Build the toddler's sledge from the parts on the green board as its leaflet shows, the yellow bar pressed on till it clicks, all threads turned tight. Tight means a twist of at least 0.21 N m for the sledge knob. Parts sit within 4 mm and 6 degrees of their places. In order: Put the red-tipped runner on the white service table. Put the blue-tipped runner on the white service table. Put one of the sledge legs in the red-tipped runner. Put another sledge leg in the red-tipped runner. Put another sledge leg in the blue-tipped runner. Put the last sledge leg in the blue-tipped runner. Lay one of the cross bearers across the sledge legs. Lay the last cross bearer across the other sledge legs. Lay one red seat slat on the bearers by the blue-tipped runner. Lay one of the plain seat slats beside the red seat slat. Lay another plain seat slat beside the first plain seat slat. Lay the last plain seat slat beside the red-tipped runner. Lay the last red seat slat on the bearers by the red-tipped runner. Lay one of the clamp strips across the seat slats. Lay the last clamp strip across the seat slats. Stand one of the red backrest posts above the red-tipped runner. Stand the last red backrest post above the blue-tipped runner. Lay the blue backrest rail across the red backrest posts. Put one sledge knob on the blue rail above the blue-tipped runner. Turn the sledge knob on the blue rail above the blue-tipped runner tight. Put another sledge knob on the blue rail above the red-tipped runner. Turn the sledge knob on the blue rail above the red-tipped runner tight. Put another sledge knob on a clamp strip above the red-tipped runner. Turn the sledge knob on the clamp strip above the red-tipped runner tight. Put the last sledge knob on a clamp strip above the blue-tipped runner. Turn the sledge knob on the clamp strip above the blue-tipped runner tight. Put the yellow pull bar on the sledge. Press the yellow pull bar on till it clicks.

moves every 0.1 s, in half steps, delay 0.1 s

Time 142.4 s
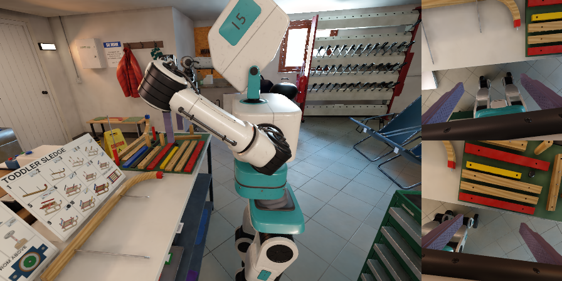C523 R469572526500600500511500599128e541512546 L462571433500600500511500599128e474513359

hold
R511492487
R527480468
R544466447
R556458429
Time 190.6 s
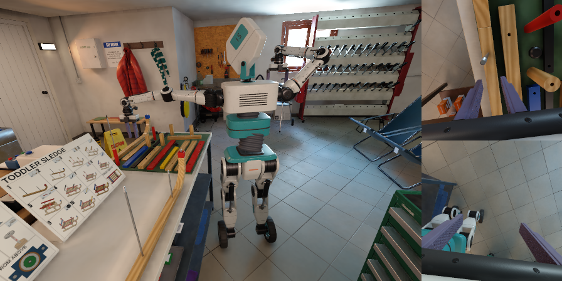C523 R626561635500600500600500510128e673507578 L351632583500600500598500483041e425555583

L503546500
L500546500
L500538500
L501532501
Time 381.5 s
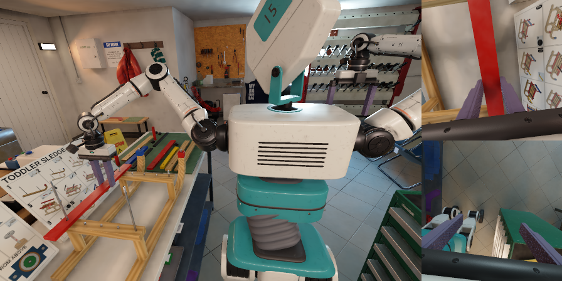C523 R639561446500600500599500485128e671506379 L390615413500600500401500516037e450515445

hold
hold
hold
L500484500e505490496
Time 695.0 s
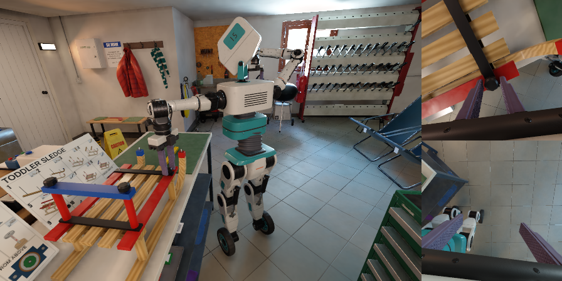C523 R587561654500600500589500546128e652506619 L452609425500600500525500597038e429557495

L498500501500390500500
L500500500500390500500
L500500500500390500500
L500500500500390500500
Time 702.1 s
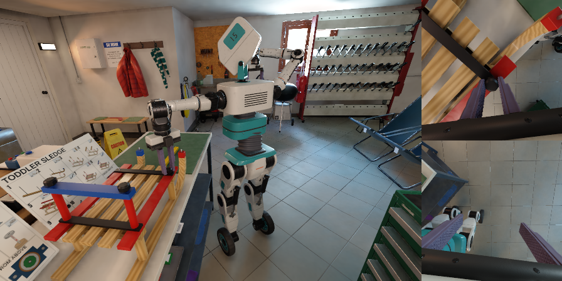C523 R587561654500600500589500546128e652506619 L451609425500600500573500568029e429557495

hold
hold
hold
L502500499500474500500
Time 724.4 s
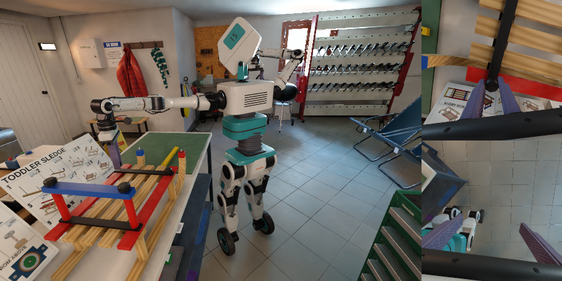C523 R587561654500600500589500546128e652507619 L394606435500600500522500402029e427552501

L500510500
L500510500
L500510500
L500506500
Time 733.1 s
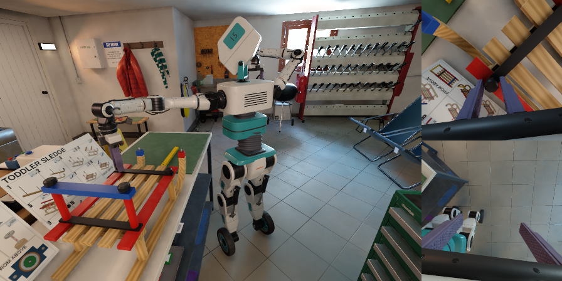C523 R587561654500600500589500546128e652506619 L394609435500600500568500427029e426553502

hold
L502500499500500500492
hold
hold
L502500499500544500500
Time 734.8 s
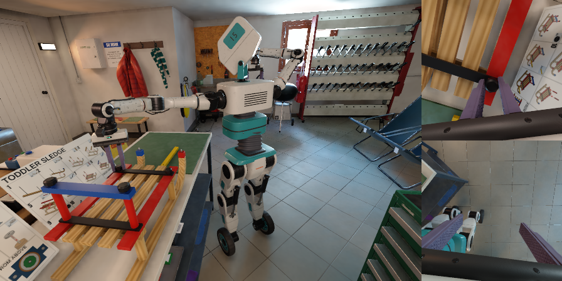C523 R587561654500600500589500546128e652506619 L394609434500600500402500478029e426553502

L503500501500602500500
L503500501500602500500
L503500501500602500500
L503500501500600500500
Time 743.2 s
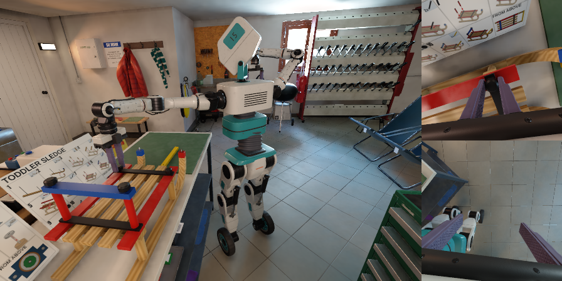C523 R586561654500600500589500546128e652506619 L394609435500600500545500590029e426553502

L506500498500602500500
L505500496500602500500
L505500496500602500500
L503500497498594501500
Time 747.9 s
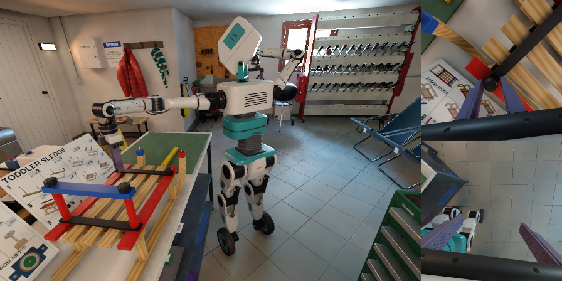C523 R587561654500600500589500546128e652506619 L395609434500600500568500427039e426553501

hold
L503500497
L503500497499500498492
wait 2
L503500497497544499500
L503500497497588499500
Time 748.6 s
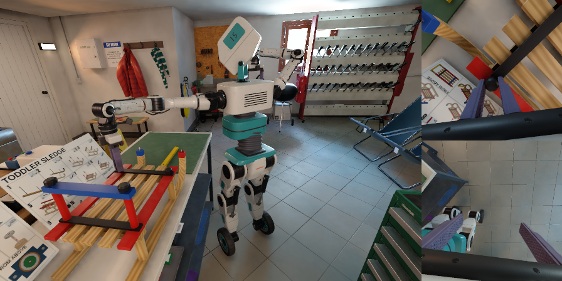C523 R587561654500600500589500546128e652506619 L394609434499600500568501427029e426553501

L503500497497600499500
L505500496497602499500
L504500494497604499500
L504500494498602501500
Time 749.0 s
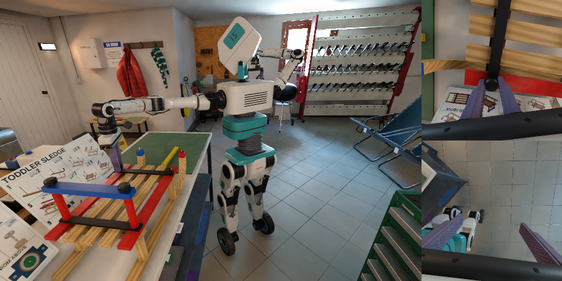C523 R587561654500600500589500546128e652506619 L394609435500600501503501400029e426553501

L504500494498602501500
L504500494498602501500
L504500494498602501500
L502500495498604501500
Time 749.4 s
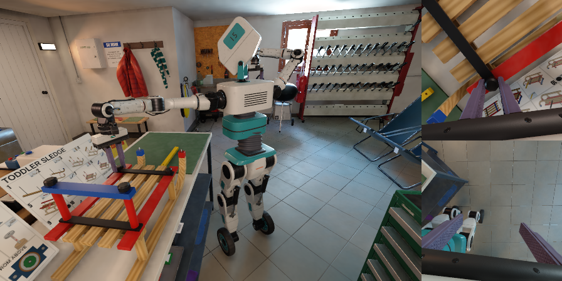C523 R587561654500600500589500546128e652506619 L394609435500600501432501427029e427554501

L502500495498604501500
L502500495499602503500
L501500493499602503500
L501500493499602503500
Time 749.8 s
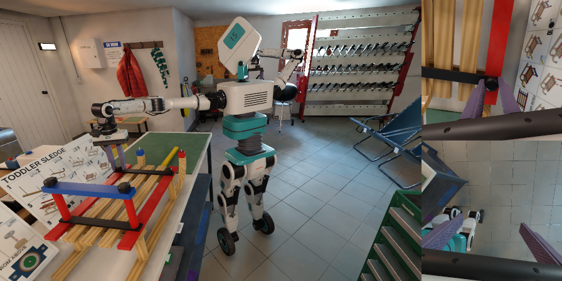C523 R587561654500600500589500546128e652506619 L395610435501600501400501497029e426554501

L501500493499602503500
L501500493499604503500
L501500493499604503500
L500500494501602502500
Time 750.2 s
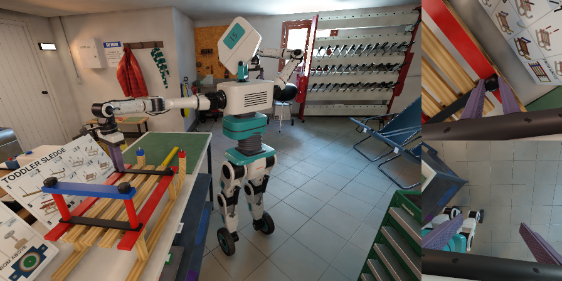C523 R587561654500600500589500546128e652506619 L395610435501600500427501569029e426554502

L500500494501602502500
L500500496501602502500
L502500495501602502500
L501500497501604502500e501494497
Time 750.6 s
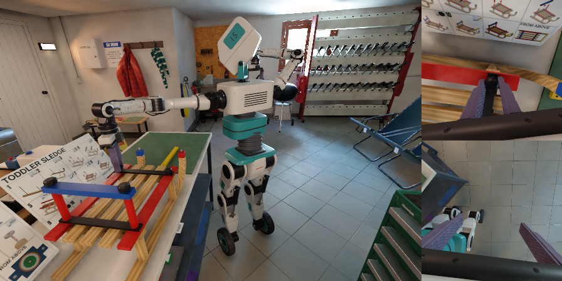C523 R587561654500600500589500546128e652506619 L395610434500600500497500600029e426554502

L501500497501604502500
L501500497500602500500
L503500497500602500500
L503500497500602500500
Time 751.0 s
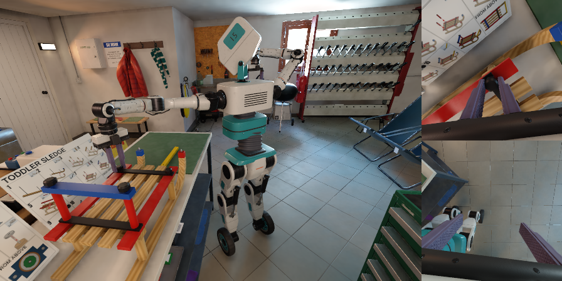C523 R587561654500600500589500546128e652506619 L395610434500600500569500573029e426554502

L503500497500602500500
L503500497500594500500
L504500498500558500500
L504500498500520500500
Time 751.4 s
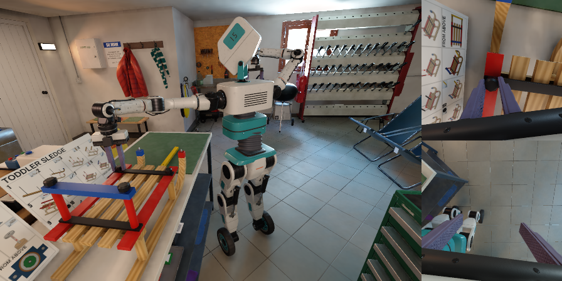C523 R587561654500600500589500546128e652506619 L394610434500600500600500500029e426554502

hold
hold
L500500500500500500500
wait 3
L502500499500500500510
hold
hold
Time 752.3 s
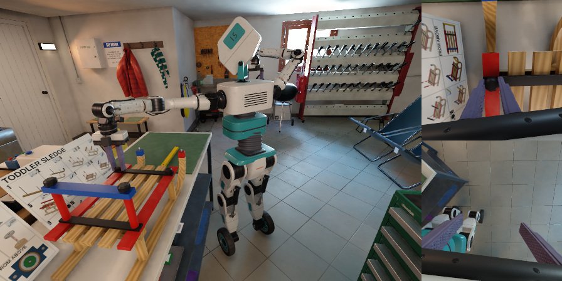C523 R587561654500600500589500546128e652506619 L394610434500600500600500496029e426554502

hold
hold
hold
L498500501500482500500
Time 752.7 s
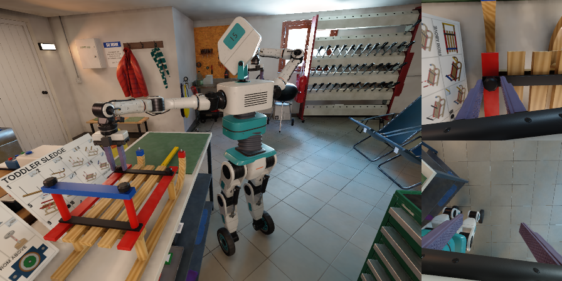C523 R587561654500600500589500546128e652506619 L395610434500600500600500496039e426554502

L500500500500438500500
L502500499500404500500
L502500499500392500500
L500500500500390500500
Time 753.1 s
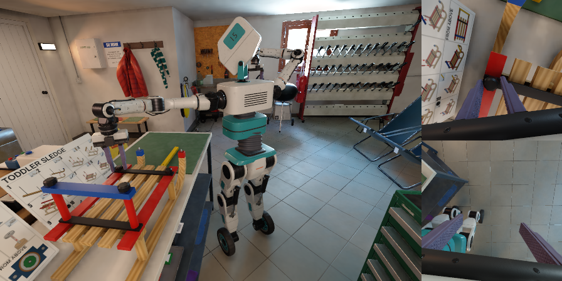C523 R587561654500600500589500546128e652506619 L395610434500600500593500537039e426554502

L500500500500390500500
L500500500500390500500
L500500500501390502500
L500500500501392502500
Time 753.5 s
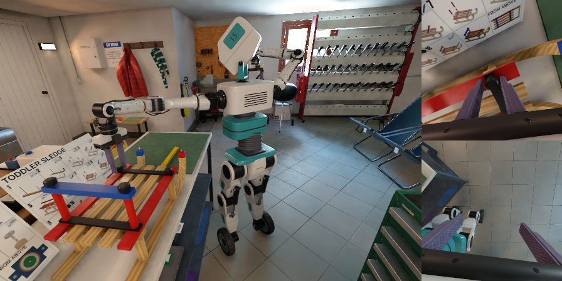C523 R587561654500600500589500546128e652506619 L395610434500600499533501594039e426554502

L500500500502392499500
L501500502502390499500
L500500500500390500500
L500500500500390500500
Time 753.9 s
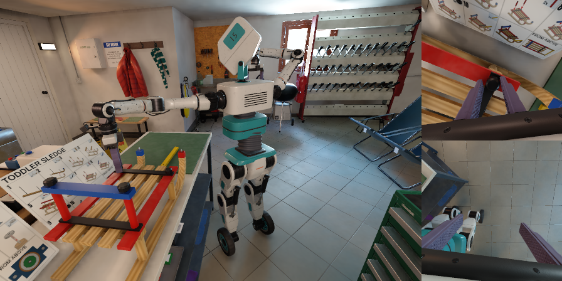C523 R587561654500600500589500546128e652506619 L395610434500600500452500588039e426554502

L500500500500390500500
L500500500501390502500
L500500500501392502500
L500500500500392500500
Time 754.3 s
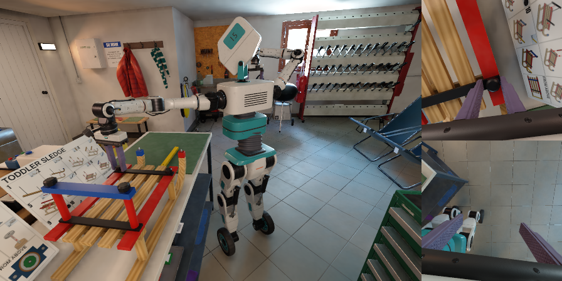C523 R587561654500600500589500546128e652506619 L395610434500600500402500522039e426554502

L500500500502390499500
L500500500501390502500
L500500500500390500500
L499500503500390500500
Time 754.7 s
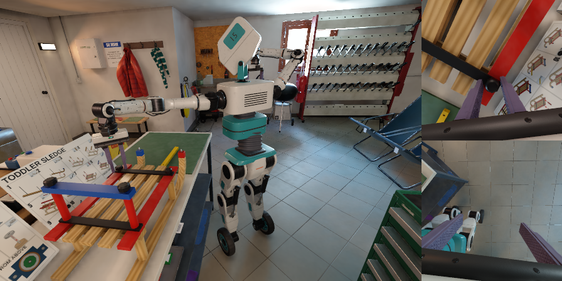C523 R587561654500600500589500546128e652506619 L395610434500600500426500433039e426554501

L500500500500392500500
L500500500500392500500
L500500500500390500500
L500500500501390502500e500492500
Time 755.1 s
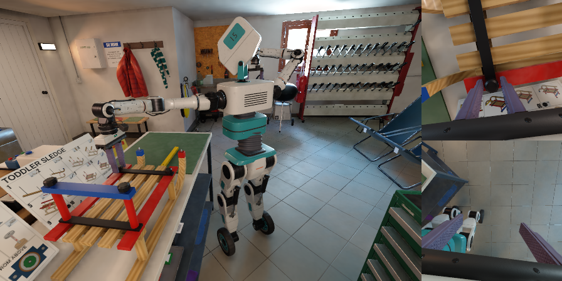C523 R587561654500600500589500546128e652506619 L395610434500600500490500401039e426554502

L500500500501390502500
L500500500500408500483
L500500500500452500500
hold
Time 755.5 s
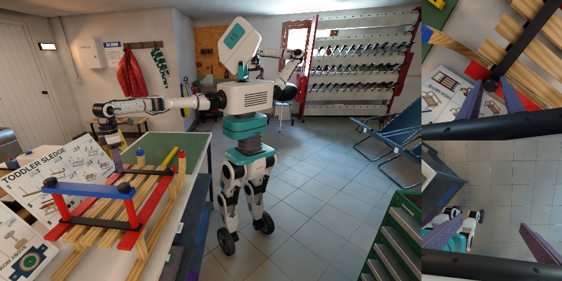C523 R587561654500600500589500546128e652506619 L395610434500600500567500425039e426554502

hold
L501500497499500498500
hold
L501500497497500499492
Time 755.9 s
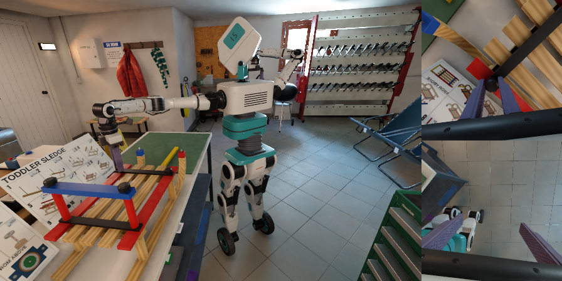C523 R587561654500600500589500546128e652506619 L395610435499600501568501427029e426554502

hold
hold
hold
L503500497497542499500
L503500497497584499500
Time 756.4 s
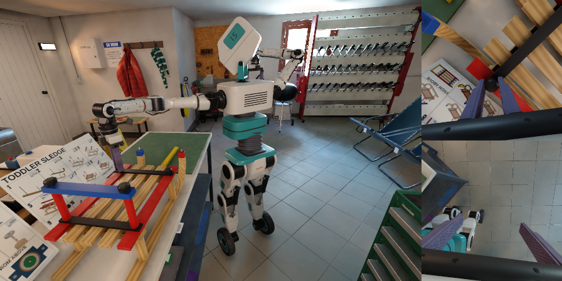C523 R587561654500600500589500546128e652506619 L395610435499600500565501424029e426554502

L501500497497598499500
L501500497497600499500
L501500497498600501500
L502500499498600501500
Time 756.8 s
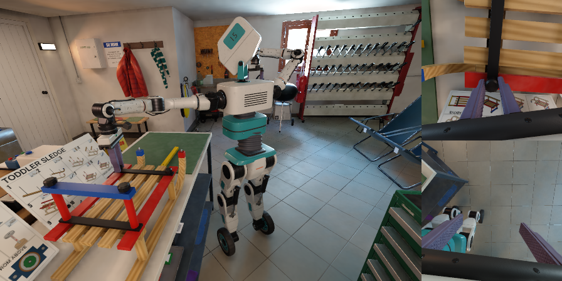C523 R587561654500600500589500546128e652506619 L395610434500600501496501400029e426554501

L502500499498600501500
L502500499498598501500
L502500499498598501500
L502500499498600501500
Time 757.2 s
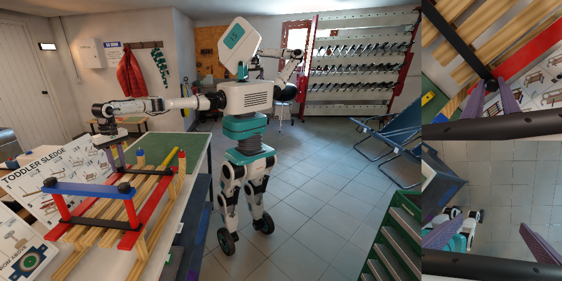C523 R587561654500600500589500546128e652506619 L395610434500600501429500430029e426554501

L503500501498600501500
L503500501498600501500
L503500501501600502500
L503500501501598502500
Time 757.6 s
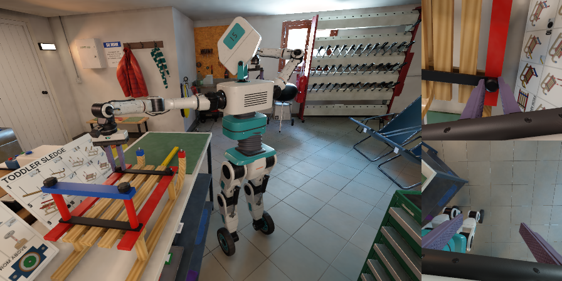C523 R586561654500600500589500546128e652506619 L395610434500600500400500499029e426554501

L503500501500598500500
L504500500500600500500
L504500500501600502500
L504500500500598500500
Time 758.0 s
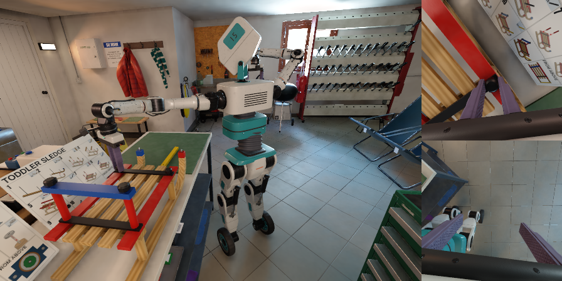C523 R586561654500600500589500546128e652506619 L394610434500600500434500575029e426555501

L504500500500598500500
L504500500500598500500e500492504
L506500500500586500500
L506500500500574500500
